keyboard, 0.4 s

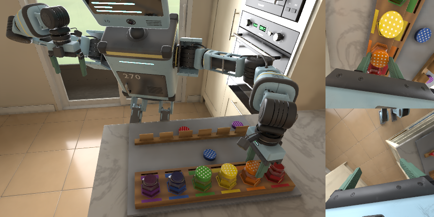R -380 353 762, 0 100 0, 98 0 -20, 110. L 289 508 405, 0 100 0, -17 0 98, 48. Base. Camera 608, 0 58 82, 100 0 0

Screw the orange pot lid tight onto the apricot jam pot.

L> f1 e42 x10
